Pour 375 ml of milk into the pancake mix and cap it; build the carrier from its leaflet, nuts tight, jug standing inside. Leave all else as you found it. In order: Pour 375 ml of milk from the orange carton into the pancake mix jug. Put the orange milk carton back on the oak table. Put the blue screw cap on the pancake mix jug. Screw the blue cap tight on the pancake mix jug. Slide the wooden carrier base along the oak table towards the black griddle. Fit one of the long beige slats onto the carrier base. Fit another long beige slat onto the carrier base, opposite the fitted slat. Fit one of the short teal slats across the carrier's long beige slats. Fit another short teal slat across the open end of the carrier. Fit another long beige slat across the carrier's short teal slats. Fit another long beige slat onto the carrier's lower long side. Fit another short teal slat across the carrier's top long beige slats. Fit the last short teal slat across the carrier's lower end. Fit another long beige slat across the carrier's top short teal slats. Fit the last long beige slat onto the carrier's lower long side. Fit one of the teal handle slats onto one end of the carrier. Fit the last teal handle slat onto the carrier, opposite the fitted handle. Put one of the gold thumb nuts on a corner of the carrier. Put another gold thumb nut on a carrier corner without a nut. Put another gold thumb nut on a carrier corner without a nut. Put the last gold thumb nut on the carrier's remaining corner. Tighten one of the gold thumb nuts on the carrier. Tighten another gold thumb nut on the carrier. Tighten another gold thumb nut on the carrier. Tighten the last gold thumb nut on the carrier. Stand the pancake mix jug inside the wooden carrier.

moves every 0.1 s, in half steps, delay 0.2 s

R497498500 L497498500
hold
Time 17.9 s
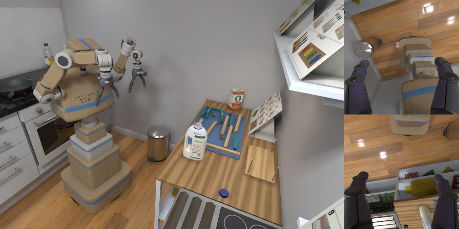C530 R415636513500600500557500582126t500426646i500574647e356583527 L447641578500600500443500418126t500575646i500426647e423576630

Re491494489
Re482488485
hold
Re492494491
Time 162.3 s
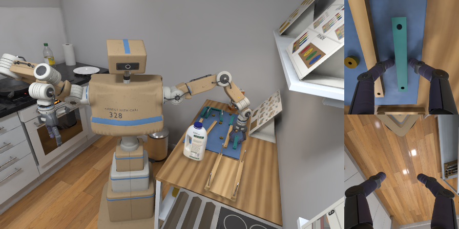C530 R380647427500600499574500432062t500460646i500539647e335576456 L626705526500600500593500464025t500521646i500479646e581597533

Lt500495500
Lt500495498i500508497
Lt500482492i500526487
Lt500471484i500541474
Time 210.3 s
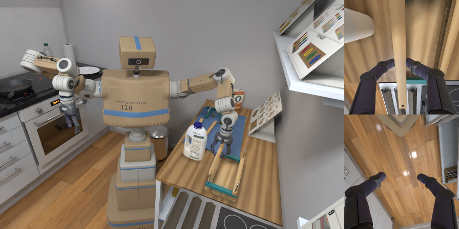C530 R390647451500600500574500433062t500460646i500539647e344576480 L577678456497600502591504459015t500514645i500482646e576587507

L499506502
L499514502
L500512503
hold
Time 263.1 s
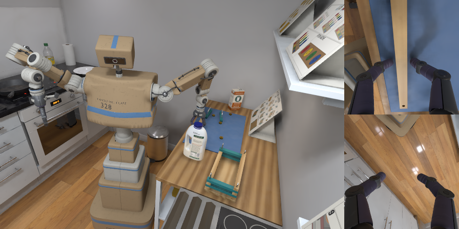C530 R347647465500600500555500417062t500460646i500539647e310576504 L562705562500600500593500464033t500525646i500475647e560584537

Lt500495500i500505500
hold
Lt500495500i500505500
Lt500495500i500505500
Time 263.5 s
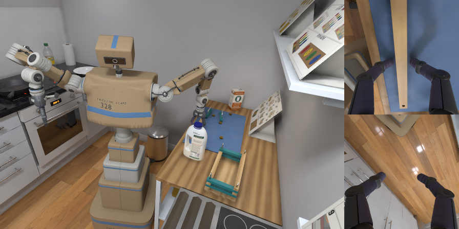C530 R347647465500600500555500417062t500460646i500539647e310576504 L562705562500600500593500464029t500522646i500477647e560584537

Lt500495500i500505500
Lt500495500i500505500
Lt500494498i500510497
Lt500482491i500528486
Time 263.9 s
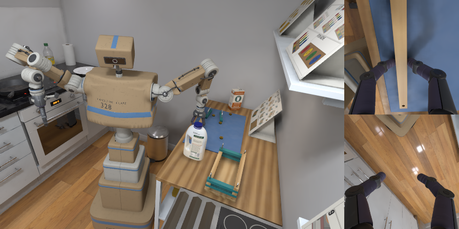C530 R347647465500600500555500417062t500460646i500539647e310576504 L562705562500600500593500464019t500518646i500482647e560584537

Lt500471483i500542472
Lt500468480i500546467
L499484502t500468481i500546468
L499462502
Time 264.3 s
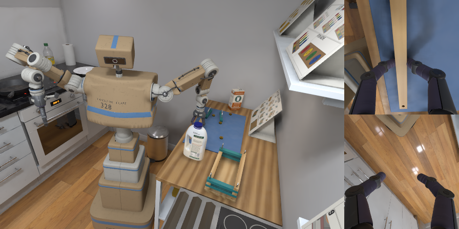C530 R347647465500600500555500417062t500460646i500539647e310576504 L562705562500600500593500464015t500515645i500484646e560584537

L499456502t500469482
L499474502
hold
hold
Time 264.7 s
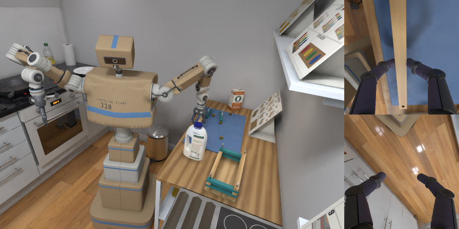C530 R347647465500600500555500417062t500460646i500539647e310576504 L562699562500600500593500464015t500515645i500483646e557580535

hold
R499494502 L499492502
R499482502e500484500 L499480502e502482501
R497464503e500466500 L499464502e500464503
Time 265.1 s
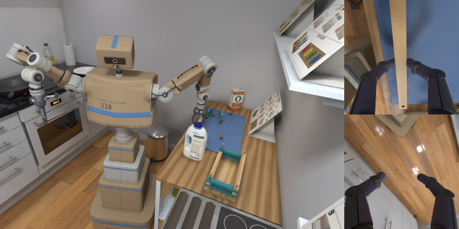C530 R347647465500600500555500417062t500460646i500539647e310576504 L562698562500600500593500464015t500515645i500483646e557579535

R497450503e502454501 L499450502e497452503
R497446503e503452503 L499446502e494448500
R499448502e503452503 L499448502e497450500
R499452502e502454501 L499450502e499454502
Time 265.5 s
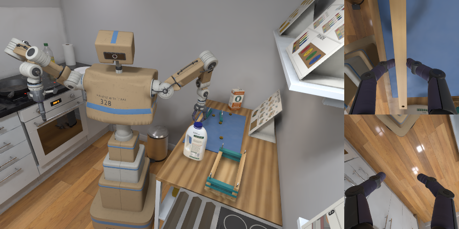C530 R347639465500600500555500417062t500460646i500539647e310570504 L562690562500600500593500464015t500515645i500483646e556572535

R499456502e501456498 L499454502e500456503
R499466502e498460496 L499464502e505464507
R499480502e497476497 Le508480506
hold
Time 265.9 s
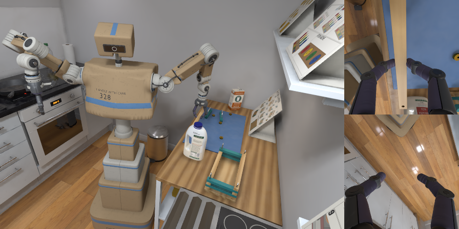C530 R347629465500600500555500417062t500460646i500539647e311560504 L562681562500600500593500464015t500515645i500483646e556562535

R499498502 L499498502
hold
hold
L517492483497502500500
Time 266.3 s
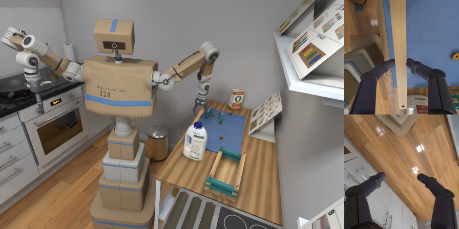C530 R347628465500600500555500417062t500460646i500539647e310557504 L562680562500600500593500464015t500515645i500483646e557560536

L539488460
L562482442
L574476427
L582472417
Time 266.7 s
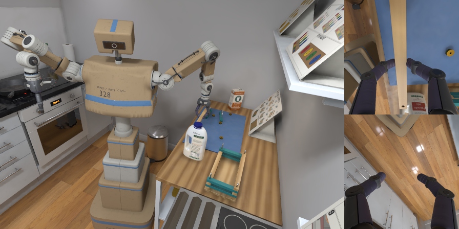C530 R347628465500600499555500417062t500460646i500539647e310557504 L567679557500600499593500463015t500515645i500483646e557559533

L579470412498502499500
L571470408
L567470402
L555472397
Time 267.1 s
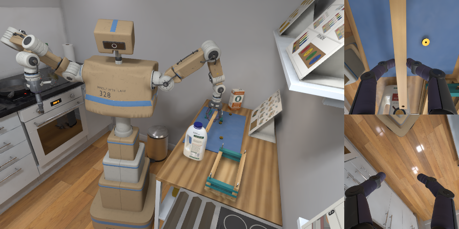C530 R348628465500600500555500417062t500460646i500539647e310557504 L584673539500600499593500462015t500515645i500483646e556556524

L543472393500502500500
L528472385
L513474385
L494474383
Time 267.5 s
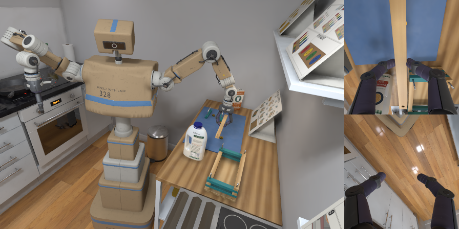C530 R348628465500600500555500417062t500460646i500539647e310557504 L595668517499600500592500461015t500515645i500483646e554555515

L478476385498502499500
L460480389
L448484391
L437486398e483490480
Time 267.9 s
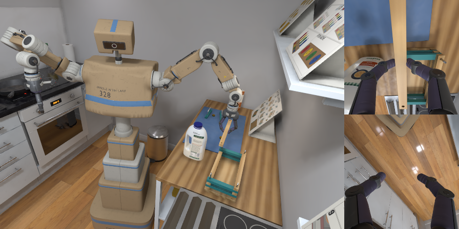C530 R347628465500600500555500417062t500460646i500539647e310557504 L593664492500600500592500461015t500515645i500483646e551554506

L429488401500502500500e497498497
L427500410e510510498
L427514416499502502500e518526484
L445534435e528540479
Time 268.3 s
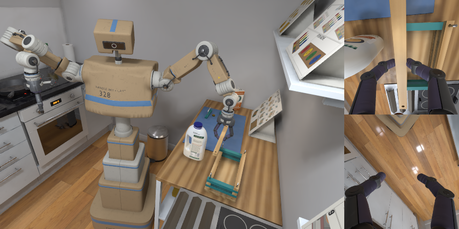C530 R347628465500600500555500417062t500460646i500539647e310557504 L580662471500600500592500460015t500515645i500483646e547552501

L464546462e529544478
L484532484e518530484
L494510498t500470483i500546467e506512492
Le501502498
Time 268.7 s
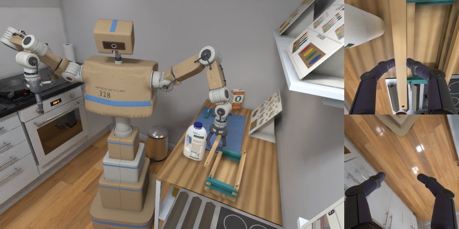C530 R347628464500600500555500417062t500460646i500539647e310557504 L570670459500600500591501460015t500515645i500483646e552559498

hold
hold
hold
L499496502
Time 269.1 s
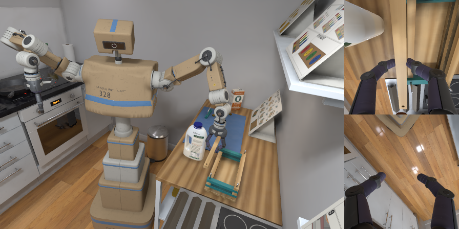C530 R347628465500600500555500417062t500460646i500539647e310557504 L570670459500600500591500459015t500515645i500484646e553560498

hold
hold
L511502496
L525510489502500501500
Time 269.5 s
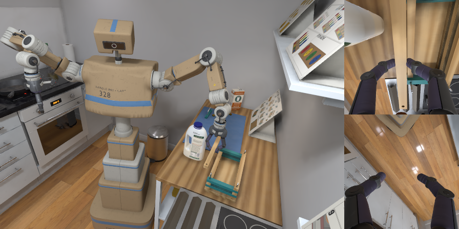C530 R347628465500600500555500417062t500460646i500539647e310557504 L570670459499600500591500459015t500515645i500484646e553560498

L533514486
L532514487502502501500
L519514493
L506514500
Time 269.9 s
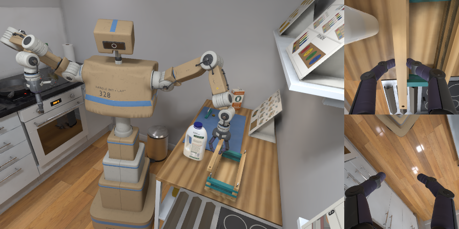C530 R347628465500600500555500417062t500460646i500539647e310557504 L576673456499600501591502459015t500515645i500484646e554563495

L497512503
L497512503
hold
hold
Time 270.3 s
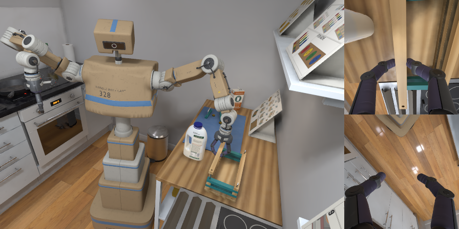C530 R347628465500600500555500417062t500460646i500539647e310557504 L577677456498600501591502459015t500515645i500484646e555567493

hold
L497496503
hold
hold
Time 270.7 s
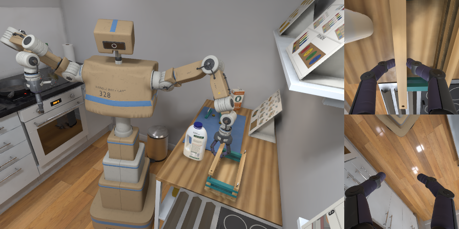C530 R347628465500600500555500417062t500460646i500539647e310557504 L577678456499600501591502459015t500515645i500484646e556568492

L499508502
L499516502
L499514504
hold
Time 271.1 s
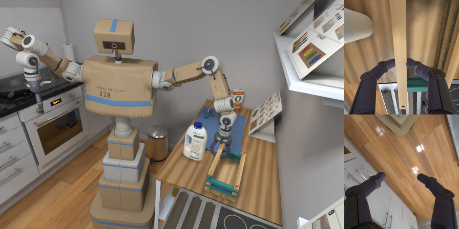C530 R347628465500600500555500417062t500460646i500539647e310557504 L577679456498600501591502459015t500515645i500484646e556568492

L497496503
hold
hold
hold
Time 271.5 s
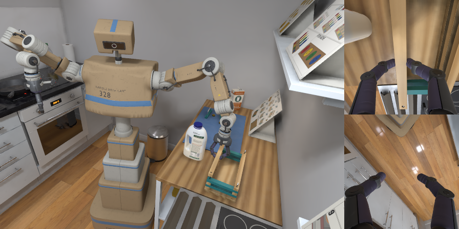C530 R347628465500600500555500417062t500460646i500539647e310557504 L577681456499600501591502459015t500515645i500484646e557569492

L499520502
L499538502502500501500
L497536503
L499516502
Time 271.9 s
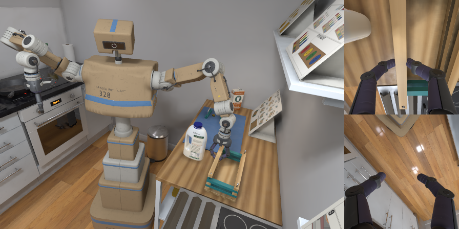C530 R347628465500600500555500417062t500460646i500539647e310557504 L577684456498600501591502459015t500515645i500484646e557571491

hold
hold
hold
hold
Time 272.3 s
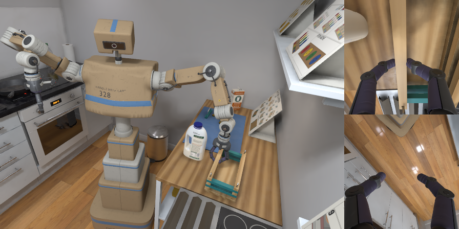C530 R347628465500600500555500417062t500460646i500539647e310557504 L577687456498600502591503459015t500515645i500484646e558575489

Lt500477488i500538477
Lt500492497i500515495
Lt500501500i500499500
Lt500503500i500497500
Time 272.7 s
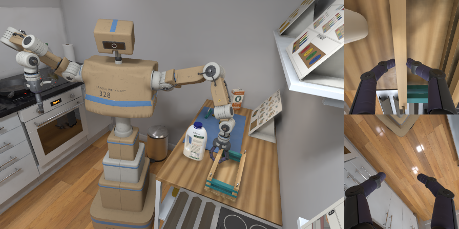C530 R347628465500600500555500417062t500460646i500539647e310557504 L577687456498600502591503459015t500515645i500483646e558575489

L499496502t500504500i500495500
Lt500507500i500493500
Lt500507501
Li500497500
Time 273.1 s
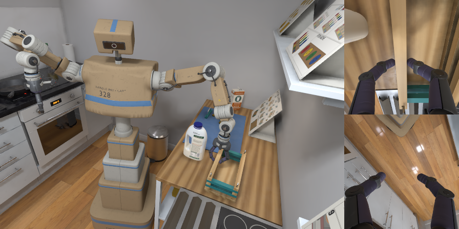C530 R347628465500600500555500417062t500460646i500539647e310557504 L577687456498600502591503459023t500519645i500480647e558575489

hold
L497472503
L497438503
L499406502
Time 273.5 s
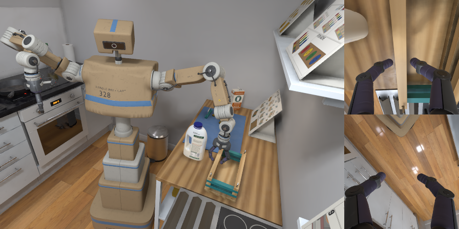C530 R347628465500600500555500417062t500460646i500539647e310557504 L577687456498600502591503459033t500525646i500475647e558575489

L497388503
L497390503
L499400502
L499434502
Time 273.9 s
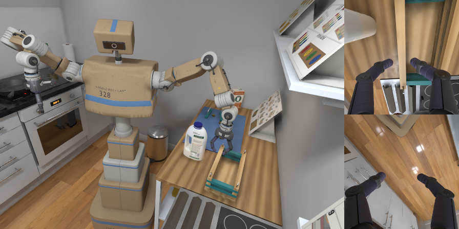C530 R347628465500600500555500417062t500460646i500539647e310557504 L577668456498600501591502459033t500525646i500475647e554564494

hold
hold
hold
hold
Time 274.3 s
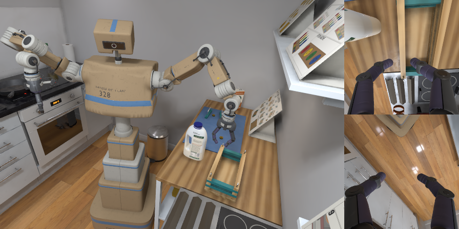C530 R347628465500600500555500417062t500460646i500539647e310557504 L577657456498600502591502459033t500525646i500475647e550556498

L497496503 B498500506
B493502522
B487504540
B482505555
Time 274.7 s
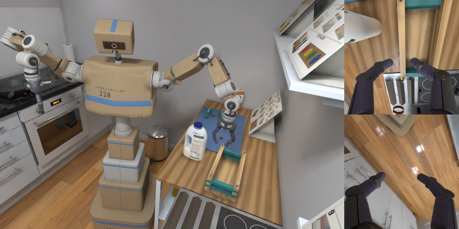C530 R348628464500600500556500417062t500460646i500539647e310557504 L578657458498600502592503460033t500525646i500475647e550556499

B479505562
B480505561
L497496500 B483504551
B488503535
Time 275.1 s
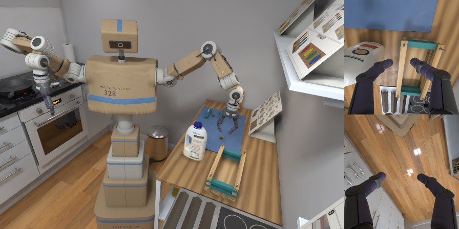C530 R362628460500600499568500427062t500460646i500539647e318557494 L590657490498600501597503475033t500525646i500475647e556556523

B495502516
hold
hold
hold
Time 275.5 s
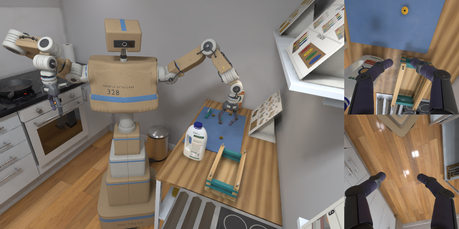C530 R370628458500600500574500433062t500460646i500539647e324557487 L595657507497600501598503483033t500525646i500475647e558556540

hold
L498504556498504499500e508502546
L496510604498506499500
L495516631498508499500
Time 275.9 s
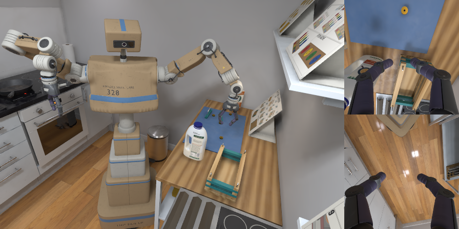C530 R370628458500600499574500433062t500460646i500539647e324557487 L595657507498600501598502482033t500525646i500475647e558556541

R497498503 L493518633500508500500
L495522631500508500500
L497522628501508498500
L497524628501508498500
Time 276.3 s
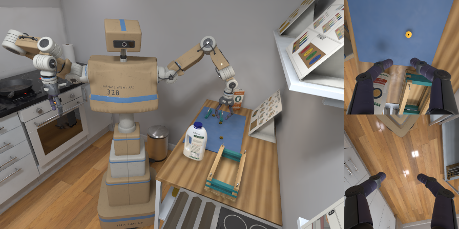C530 R370628458500600500574500433062t500460646i500539647e324557487 L594661533498600500597502477033t500525646i500475647e558555558

L496524627501508498500
L496526630501508498500
L496528630501508498500e496510533
L497530628500508500500e502516528
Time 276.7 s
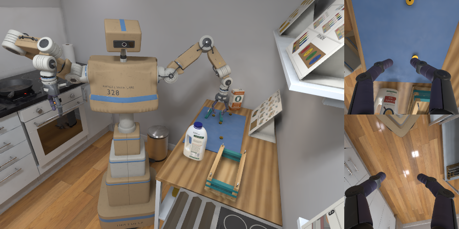C530 R370628458500600500574500433062t500460646i500539647e324557487 L594667559499600500596501471033t500525646i500475647e555556571

L497532628500508500500
L495532624501508498500
L494536625501508498500
L495536624501508498500
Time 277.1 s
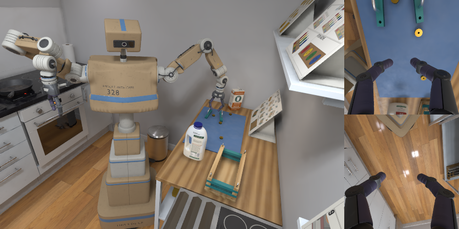C530 R370628458500600500574500433062t500460646i500539647e324557487 L594674585498600499594501466033t500525646i500475647e555560579

L496538627501508498500e502556554
L497540625503506497500
L496538614503506497500
L495524574501504498500
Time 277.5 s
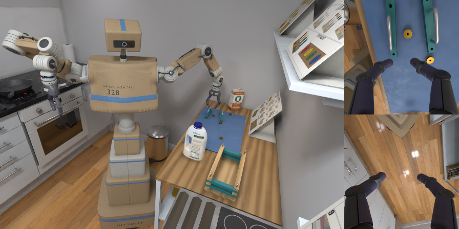C530 R370628458500600500574500433062t500460646i500539647e324557487 L593682611499600499592501460033t500525646i500475647e556569589

hold
L499496504
hold
hold
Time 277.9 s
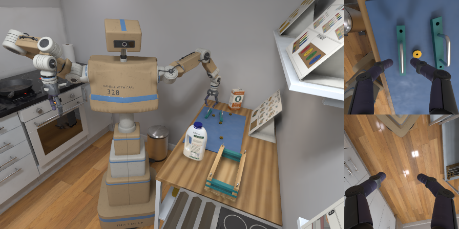C530 R370628458500600499574500433062t500460646i500539647e324557487 L593687623500600499591500458033t500525646i500475647e556579596

hold
L497498500
L497516500
L497546500e503538515
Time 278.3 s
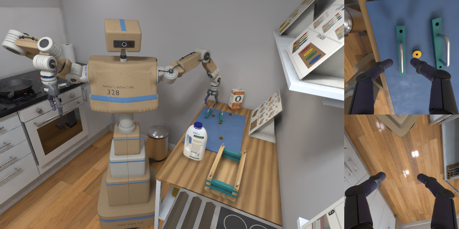C530 R370628458500600499574500433062t500460646i500539647e324557487 L593687623500600500591500458033t500525646i500475647e556578596

L500566500e501556524
L500566500e499558523
L499554502e497552519
L497536500e493536515
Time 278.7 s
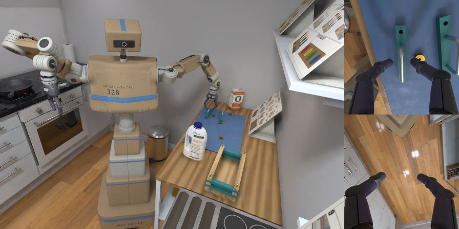C530 R370628458500600500574500433062t500460646i500539647e324557487 L593697623500600499591500458033t500525646i500475647e556585598

L496518502501500498500
L497506500
hold
hold
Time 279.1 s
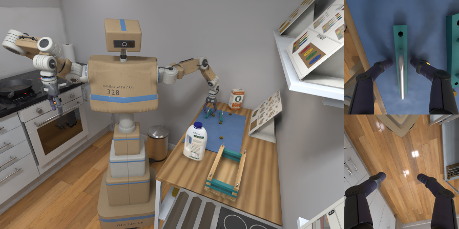C530 R370628458500600499574500433062t500460646i500539647e324557487 L593704623500600499591500458033t500525646i500475647e555594602

Lt500495500i500505500
hold
Lt500495500i500505500
Lt500495500i500505500
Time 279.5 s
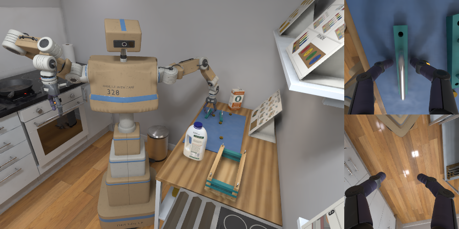C530 R370628458500600499574500433062t500460646i500539647e324557487 L593704623500600500591500458029t500523646i500477647e555594602

Lt500495500i500505500
Lt500495500i500505500
Lt500499499i500502499
Lt500487494i500520491
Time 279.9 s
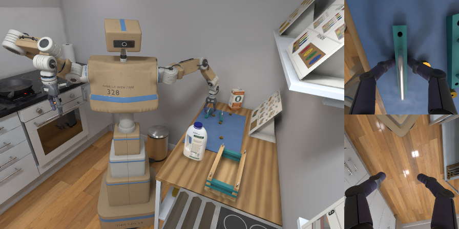C530 R370628458500600499574500433062t500460646i500539647e324557487 L593704623500600500591500458020t500518646i500482647e555594602

Lt500474487i500537479
Lt500467480i500546468
L498482499
L498458499t500468481e488470505
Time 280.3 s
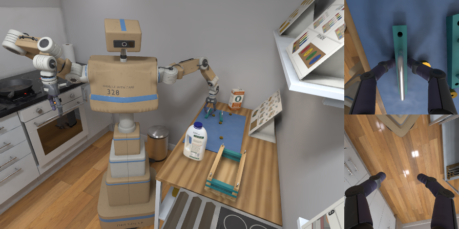C530 R370628458500600499574500433062t500460646i500539647e324557487 L593705623500600500591500458016t500516645i500484646e555594602

L499432483500490500500e483448504
L502418454500476500500t500469482
L506422424500468500500
L508438400499464502500
